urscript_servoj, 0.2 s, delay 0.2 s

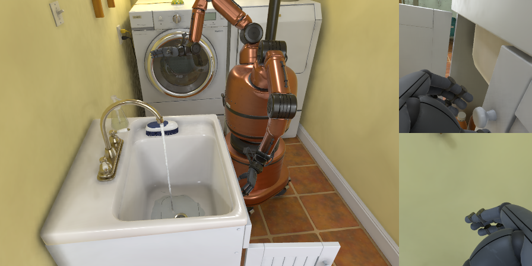R joints 0 39 -8 129 -29 -73 89, 544 -85 1070, 51 86 7, 86 -50 -11, 81, tips 13 -10 103, 18 89 104, 3 90 105, -11 90 102. L joints 81 83 0 100 -31 -83 54, 241 512 641, 85 7 -52, 8 -100 0, 39, tips 13 -14 104, 17 -65 105, 3 -65 106, -11 -65 102. Torso joints 132. Camera 457 1294 1483, -7 -82 -56, -99 10 -2
servoj([0.0015, 0.6806, -0.1342, 2.2467, -0.5071, -1.2779, 1.5558]) # right
rq_move(0) # right
set_thumb([0.013, -0.010, 0.103]) # right
set_index([0.018, 0.089, 0.104]) # right
set_middle([0.003, 0.090, 0.105]) # right
set_ring([-0.011, 0.090, 0.102]) # right
servoj([1.4193, 1.4410, 0.0016, 1.7512, -0.5409, -1.4465, 0.9458]) # left
rq_move(133) # left
set_thumb([0.013, -0.014, 0.104]) # left
set_index([0.017, -0.065, 0.105]) # left
set_middle([0.003, -0.065, 0.106]) # left
set_ring([-0.011, -0.065, 0.102]) # left
set_torso([0.132])

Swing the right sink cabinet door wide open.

servoj([1.3941, 1.4728, 0.0240, 1.6960, -0.5113, -1.4144, 0.9388]) # left
rq_move(134) # left
set_thumb([0.013, -0.013, 0.104]) # left
set_middle([0.003, -0.066, 0.106]) # left
